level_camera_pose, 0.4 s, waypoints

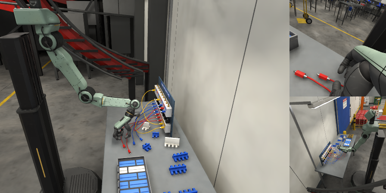R -144 851 1096, 12 95 -28, -95 2 -32, 11, tips 22 35 129, 23 78 131, 8 52 90, -13 48 80. Base. Camera 885, 0 43 90, 100 -1 0
R464713524512595472405502468011t500500500i500500500m500500500r500500500 B500500500

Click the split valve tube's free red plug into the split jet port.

R465716519516595474406507466011
